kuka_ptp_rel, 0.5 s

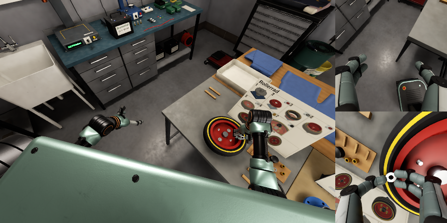R joints 8 13 92 2 -100 -88, 455 -359 90, -1 -19 -98, 5 98 -19, 13, tips 0 -17 130, 12 14 131, -12 13 131. L joints -31 35 127 21 -53 103, 402 301 151, 61 -11 -79, -18 -98 0, 107, tips 0 63 145, 12 -61 147, -12 -62 147. Torso joints 931. Base. Camera 118 17 797, 50 12 -86, 23 -97 0

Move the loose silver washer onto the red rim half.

R: PTP_REL {A1 -0.02, A2 -0.03, A3 0.05, A4 -0.04, A5 -0.03, A6 0.00}
R: GRIP(0.0)
R: SET_thumb({thumb_x 0.0, thumb_y 4.5, thumb_z -0.6})
R: SET_index({index_x 0.0, index_y -4.5, index_z -1.0})
R: SET_middle({middle_x 0.0, middle_y 1.9, middle_z -0.5})
L: PTP_REL {A1 -0.04, A2 0.09, A3 -0.01, A4 0.03, A5 0.07, A6 0.07}
L: GRIP(106.9)
